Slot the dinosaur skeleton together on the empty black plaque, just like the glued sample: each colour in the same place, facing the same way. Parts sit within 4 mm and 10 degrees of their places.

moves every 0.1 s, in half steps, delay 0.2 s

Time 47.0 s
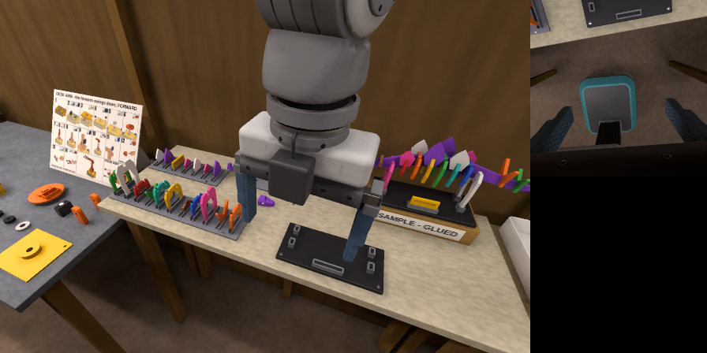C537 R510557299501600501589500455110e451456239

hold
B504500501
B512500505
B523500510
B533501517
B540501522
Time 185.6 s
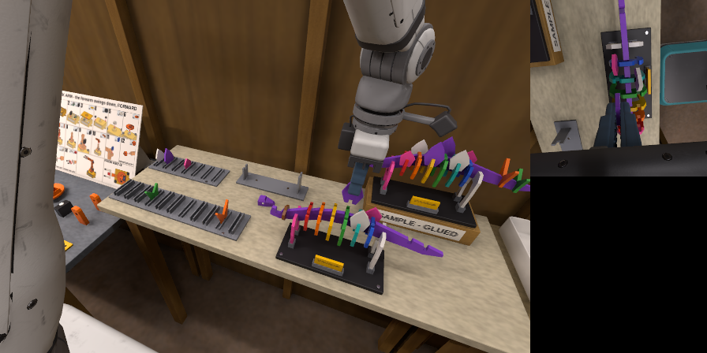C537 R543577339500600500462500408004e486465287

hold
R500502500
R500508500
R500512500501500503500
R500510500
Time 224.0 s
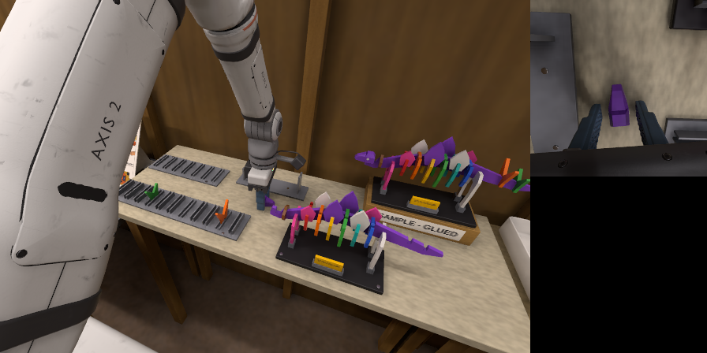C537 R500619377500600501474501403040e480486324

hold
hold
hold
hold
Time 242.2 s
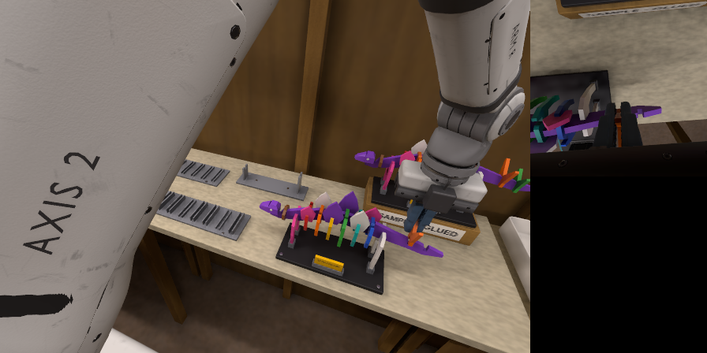C537 R570591329500600500593500462005e507477289

R500510500
R500510500
hold
hold
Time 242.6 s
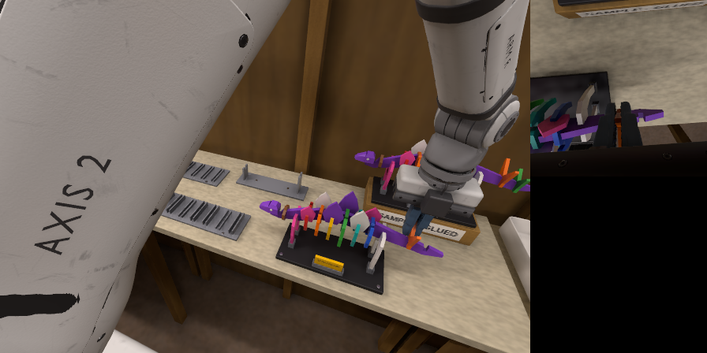C537 R570594329500600500593500462005e508477290

hold
R500500500499500502514
R500500500499500502508
R500500500500500500500
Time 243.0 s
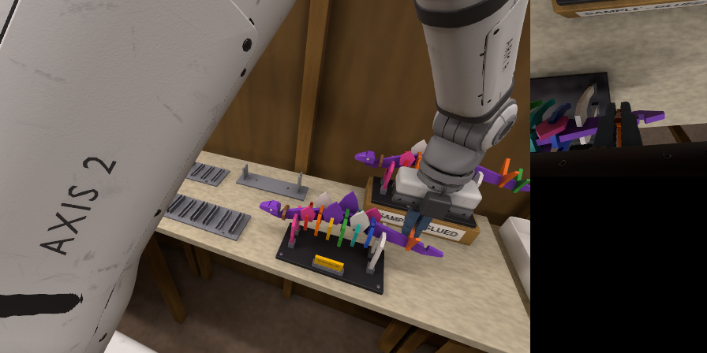C537 R570594329500600500593500462005e508478290

hold
hold
hold
hold
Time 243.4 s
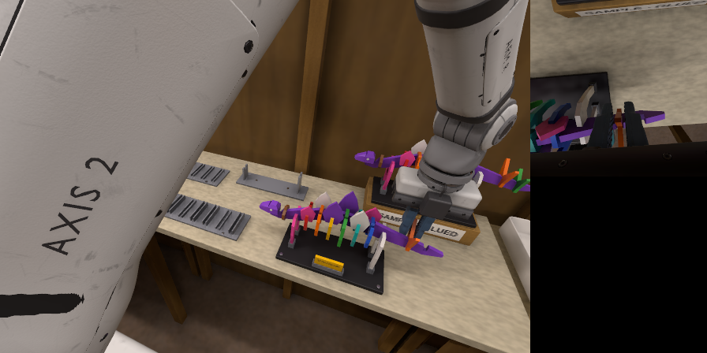C537 R570594329500600500593500462013e508478290

hold
R500470500
R501438498
R499410497
R498398499500500500509
R491404504
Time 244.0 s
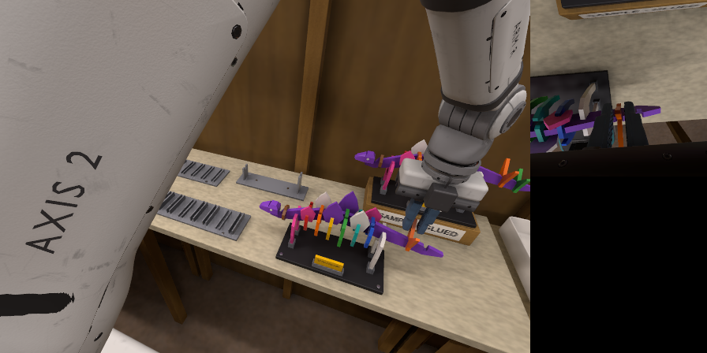C537 R570586329500600500593500462013e503474287

R477420509
R453454518
R431484527
R412508534
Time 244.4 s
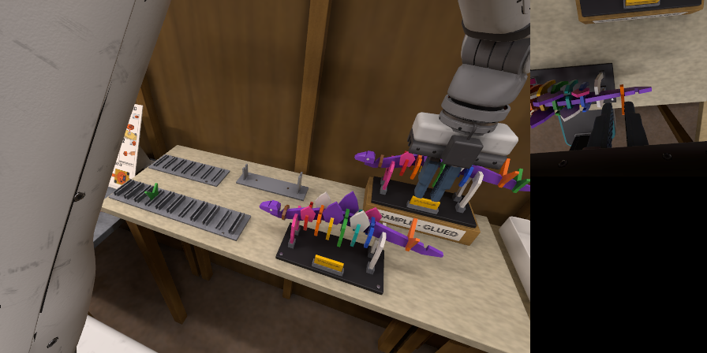C537 R566567330500600500593500462016e495468283

R404520538
R400524538
R400524538
R400524538
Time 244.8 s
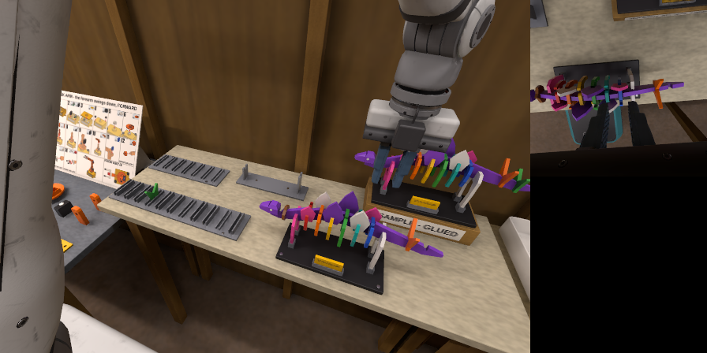C537 R547569337500600500593500462022e485464284

R400524538
R400524538
R400524538
R401524539
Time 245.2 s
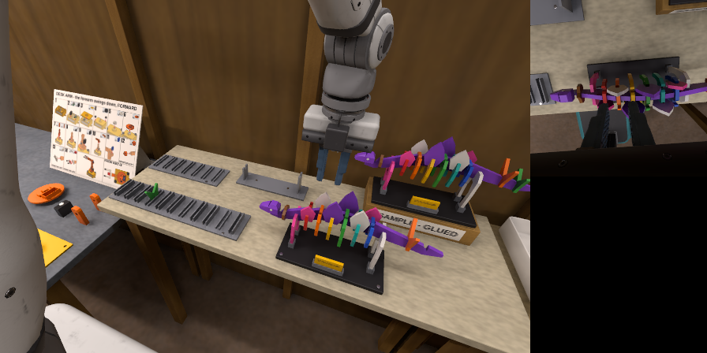C537 R526574346500600500593500462022e477462286

R400524538
R399524540
R399524540
R401524539
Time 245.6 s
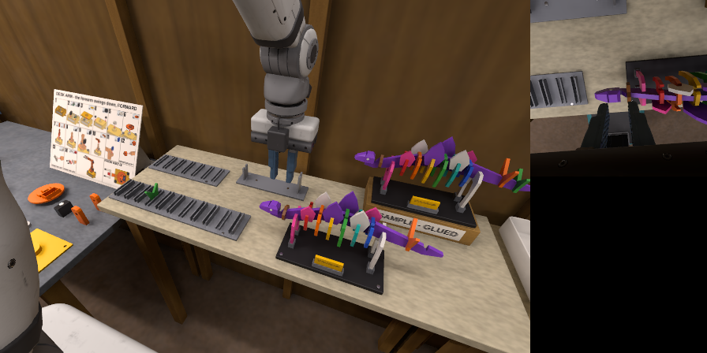C537 R504580354500600500593500462022e470462290

R401524539
R400524541
R399524540
R399524540
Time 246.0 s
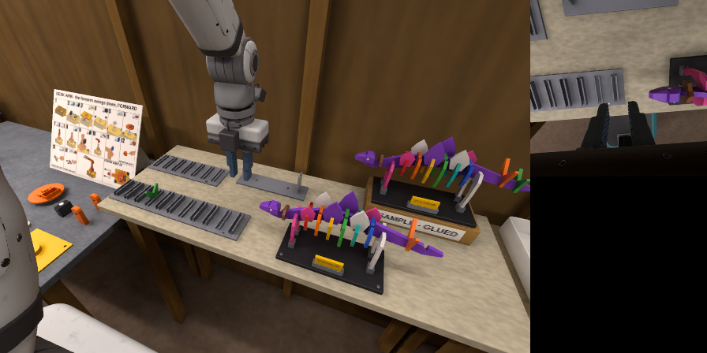C537 R482585362500600500593500462022e464464296

R400524541
R400524541500500500500
R400524541
R399526540
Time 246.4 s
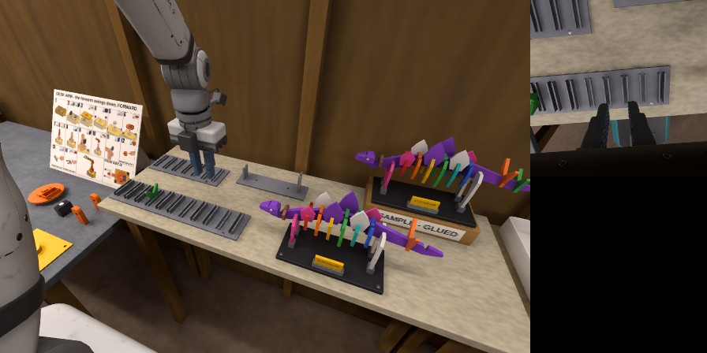C537 R460590371500600500593500462022e456467304

R401526539
R403528540
R410532537
R435540527
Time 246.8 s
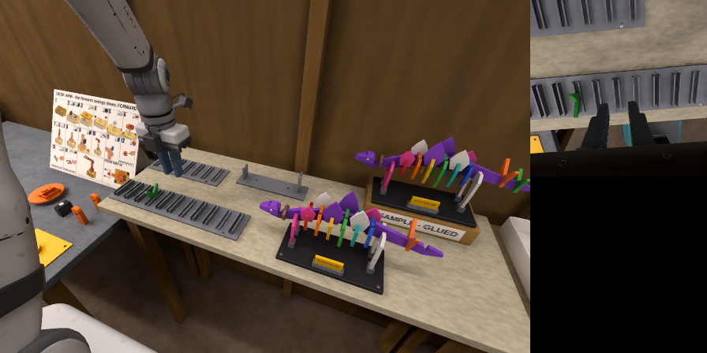C537 R439596379500600500593500462022e446473313

R464542515
R486528507
R494514501502500501500
hold
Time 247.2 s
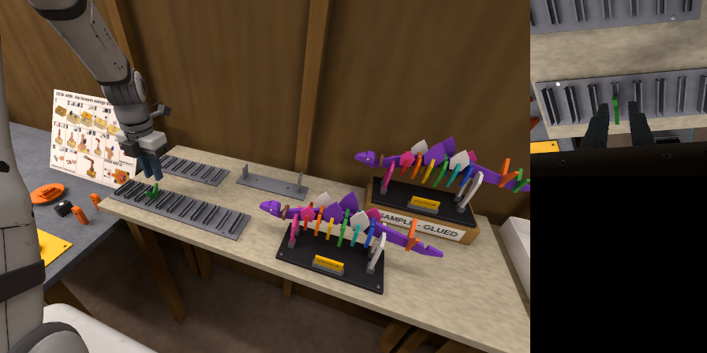C537 R427604384500600500593500462022e441479320

hold
hold
R502518501
R502538501
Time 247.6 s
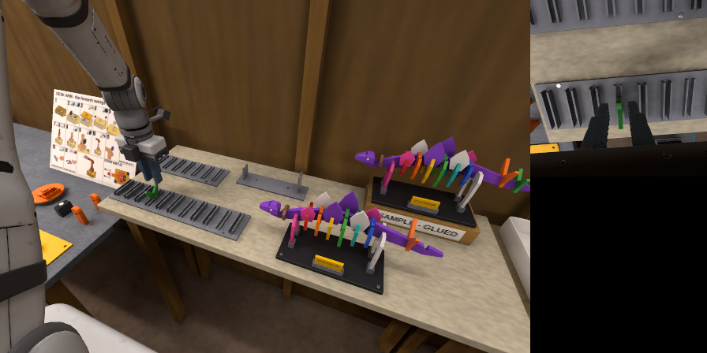C537 R426605384500600501593500462022e440479320

R501548503
R499544502
R500528500
hold
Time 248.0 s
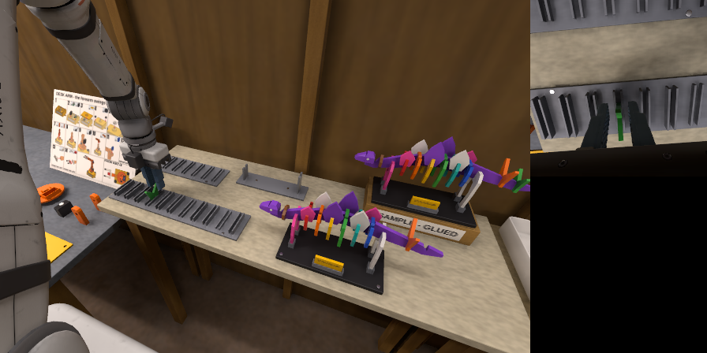C537 R427613384500600500593500462022e439484325

hold
R501498498499500502478
hold
R500500500500500500500
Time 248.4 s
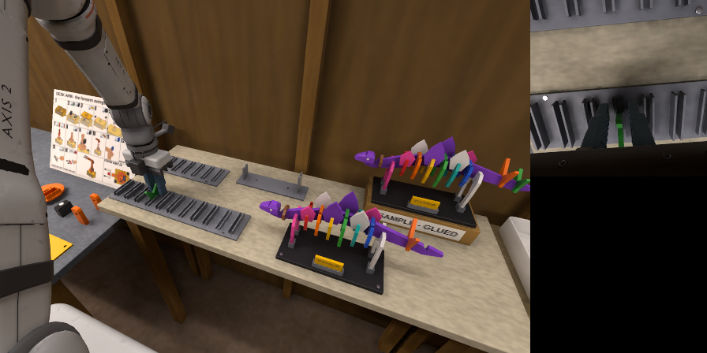C537 R427615384500600500593501462022e440484326

hold
hold
hold
hold
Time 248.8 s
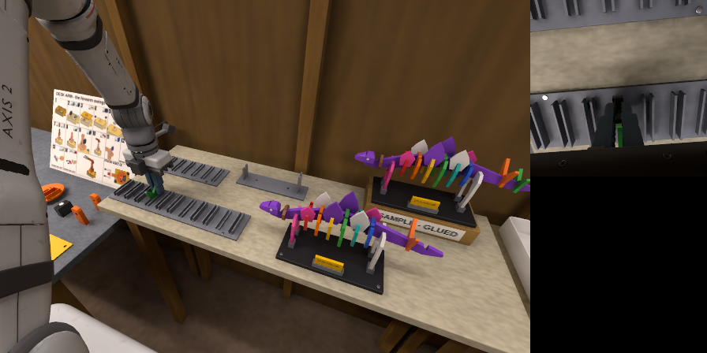C537 R427615384499600500593501462006e440484326

hold
R500476500
R503450499
R516432494
R535428487
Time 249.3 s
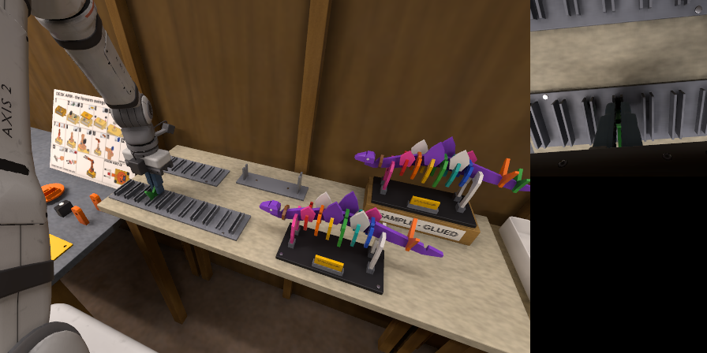C537 R427614384499600500593501462005e440484325

R563438476
R584454466
R596466462
R597470463
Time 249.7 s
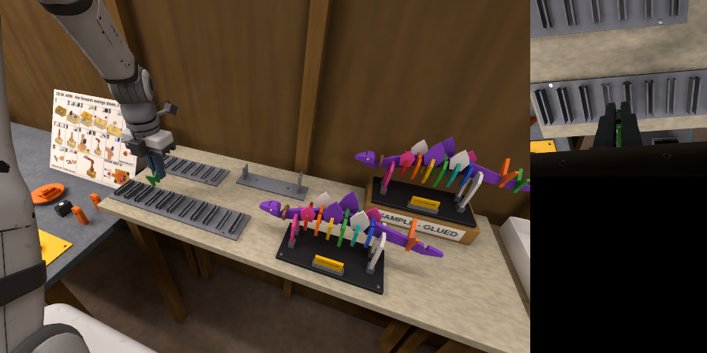C537 R436598380499600501593501462005e448473313

R599472461
R599472461
R599472461
R599472461
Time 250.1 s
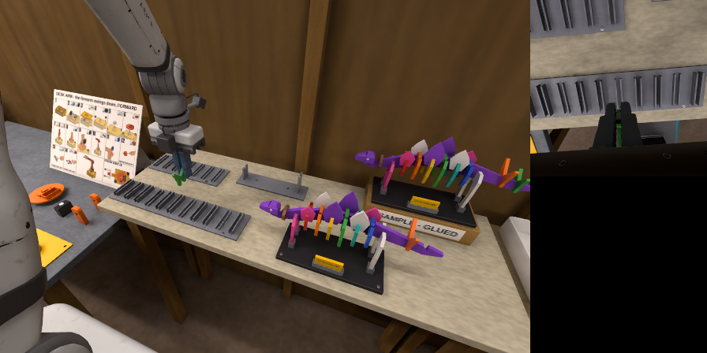C537 R457592372499600501593501462005e457467304

R599472461
R599472461
R600472462
R600472462
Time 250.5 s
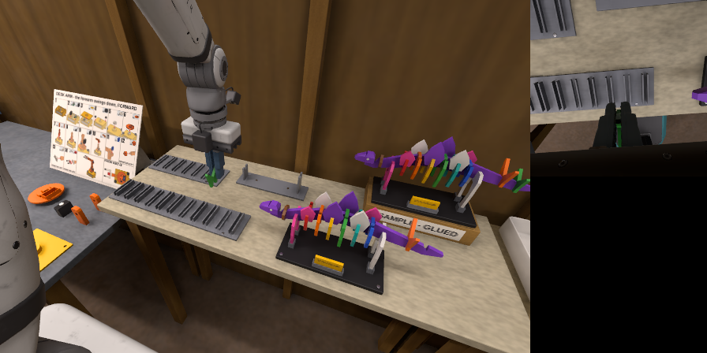C537 R479586364499600501593501462005e464464295

R600470462
R599472461
R599472461
R600472462
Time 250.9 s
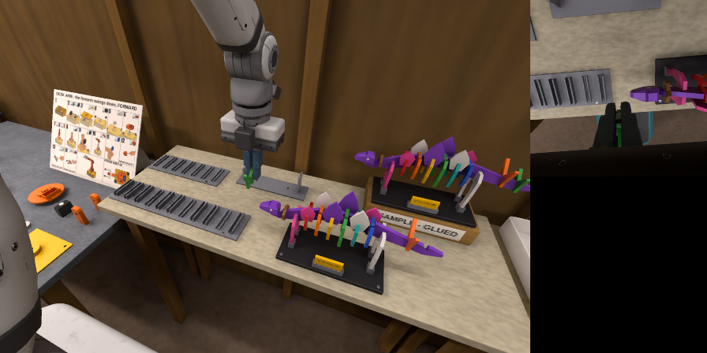C537 R500579355499600501593501462005e470462289

R600470462
R600472462
R600472462
R600472462
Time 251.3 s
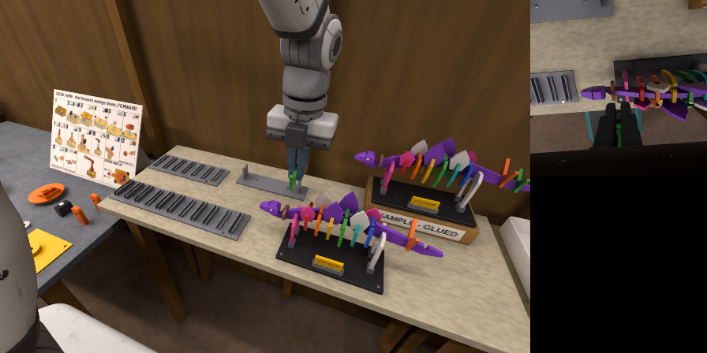C537 R521573347500600501593501462005e477462285

R600472462
R600472462
R599472464
R599472464501500498500
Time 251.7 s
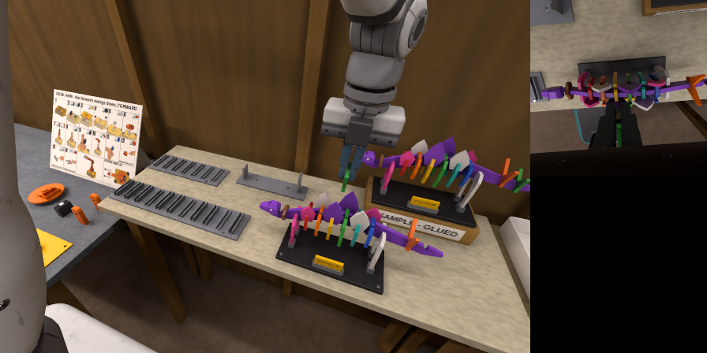C537 R543567338500600500593500462005e484464283

R599472461
R596476462
R580496468
R562520478
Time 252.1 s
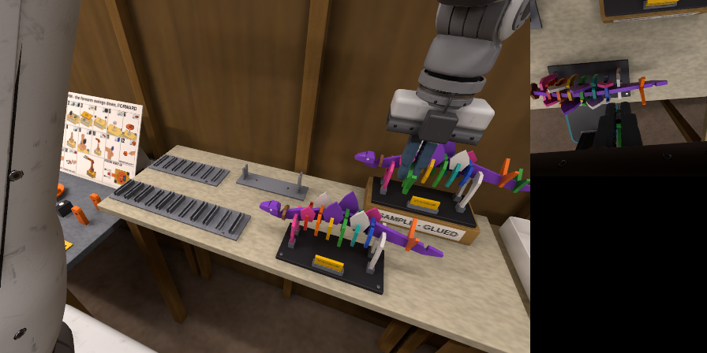C537 R564561330500600501593500462005e494467282

R536550488
R518574495
R506586499
R500586500
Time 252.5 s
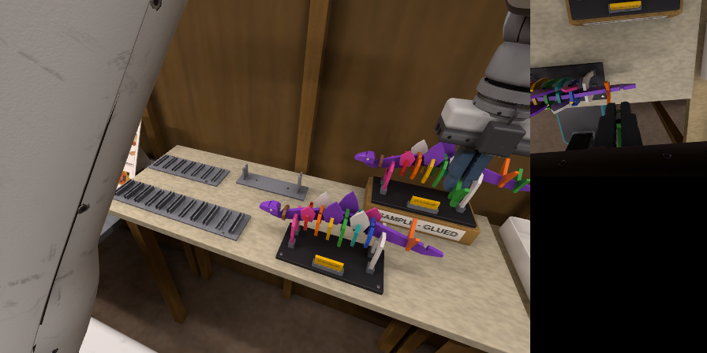C537 R576568326500600501593500462005e503472284

R500576500
R500560500
R500536500
R500514500
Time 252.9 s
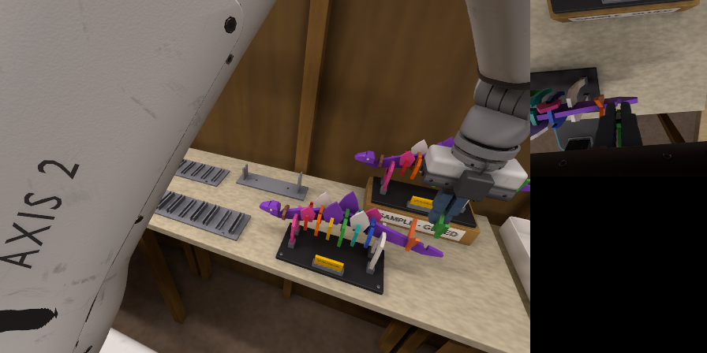C537 R576585326500600500593500462005e508477287

hold
hold
R500500500
hold
hold
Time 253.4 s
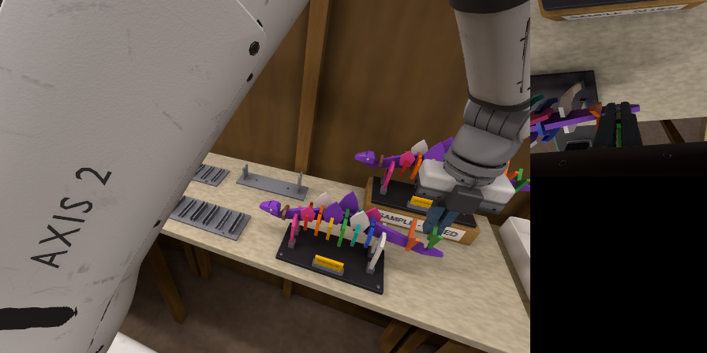C537 R576589326501600501593500462005e509477287

R500504500
R499508502499500502500
R499510502
R500510500
R500510500
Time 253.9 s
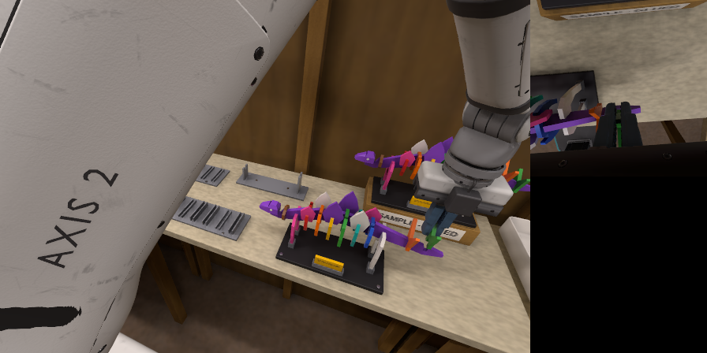C537 R576590326500600500593500462005e510478288

R500512500
R500512500
R500512500
R500510500
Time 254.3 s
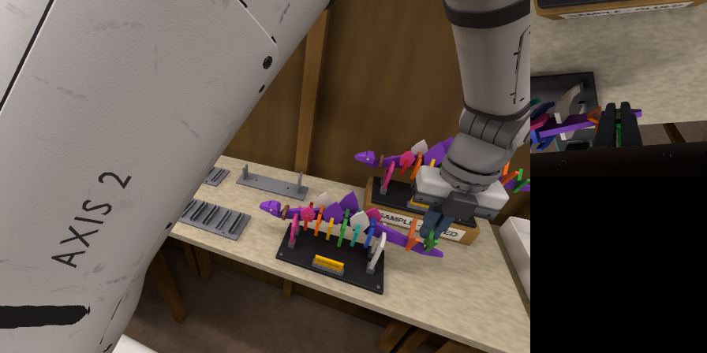C537 R576593326500600500593500462005e511479289

R500512500
R500512500
R500510500
R500506500
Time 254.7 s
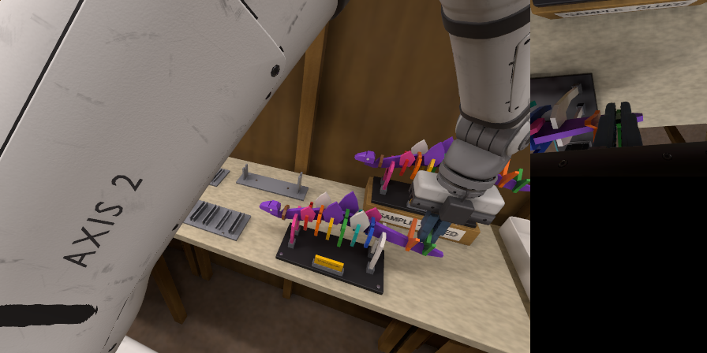C537 R576595326500600500593500462005e512480289

R500504500
hold
hold
hold
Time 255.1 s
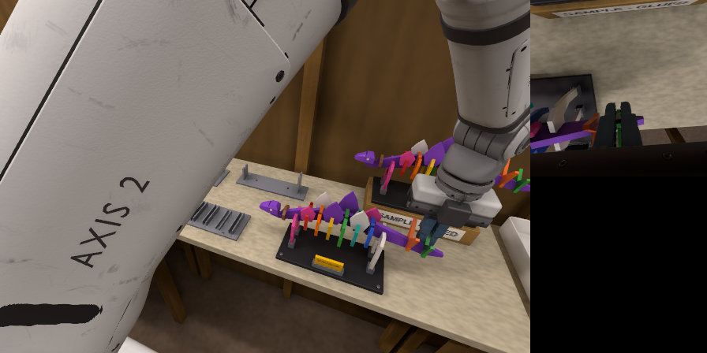C537 R576596326500600500593500462005e512481289

R500498500500500500515
R500500500500500500508
hold
hold
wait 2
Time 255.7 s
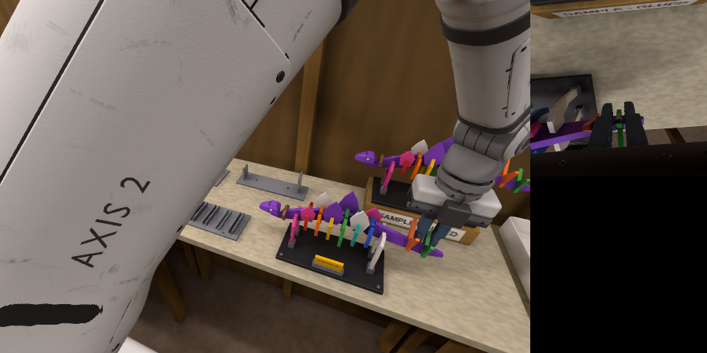C537 R576597326500600500593500462013e512481289

R500474500
R501446498
R499420497
R496412495500500500540
R485418486500500500540
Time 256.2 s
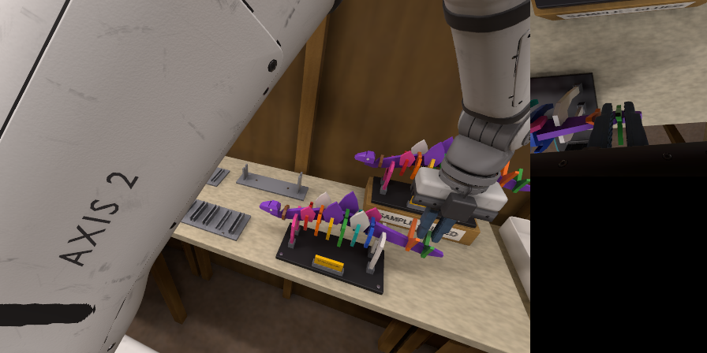C537 R576589326500600500593500462013e509477287

R472432473500500500540
R456448458500500500540
R445462448500500500540
R450474452499500502540
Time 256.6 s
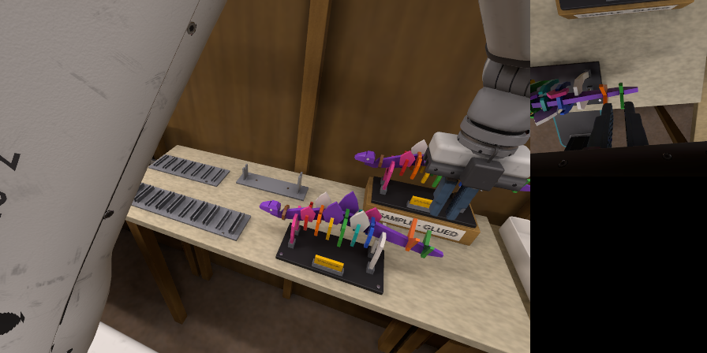C537 R572573322500600500593500462013e498469281

R462484464499500502540
R481492481499500502540
R494496494500500500538
R500500500
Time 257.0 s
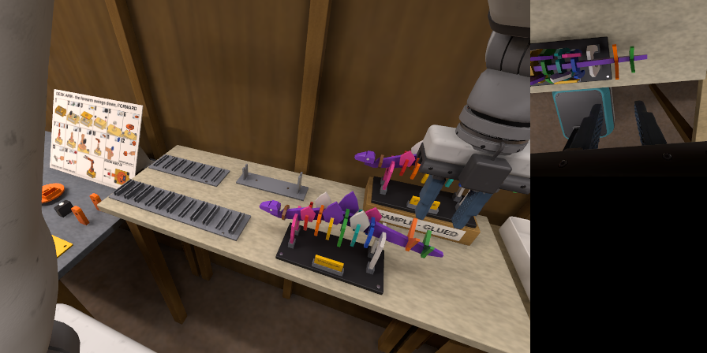C537 R563568313500600500593500462046e490464275

hold
hold
hold
hold
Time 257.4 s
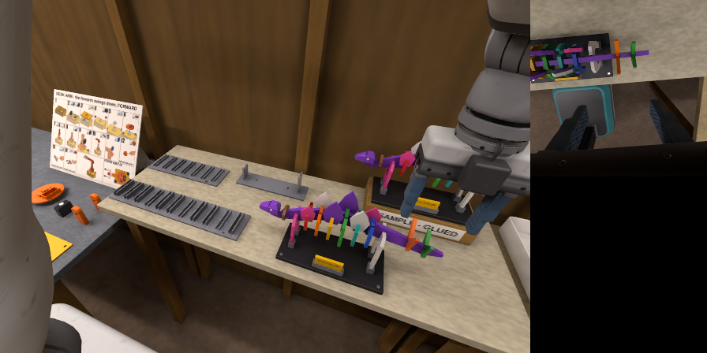C537 R562568313500600500593500462080e490464275

hold
hold
hold
hold
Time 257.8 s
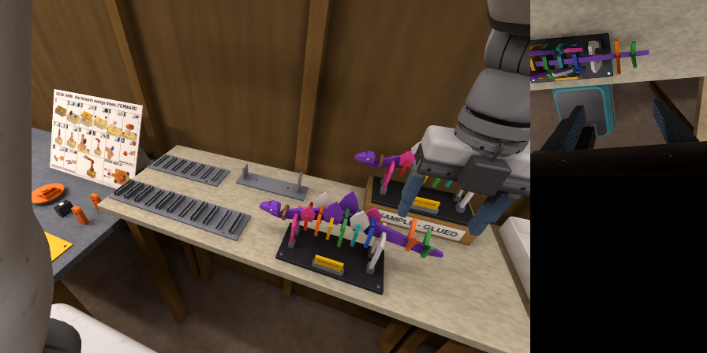C537 R562568313500600500593500462080e490464275

hold
hold
hold
hold
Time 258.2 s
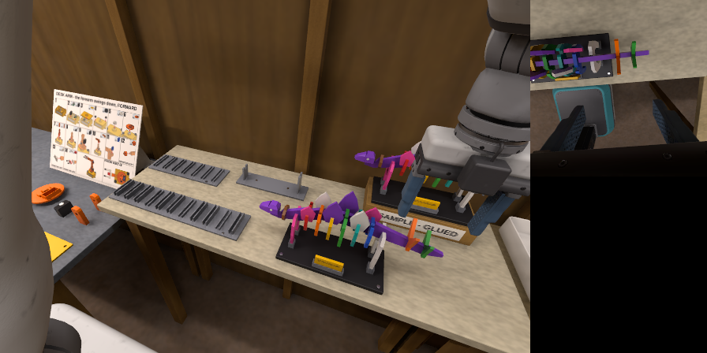C537 R563568313500600500593500462080e490464275

done
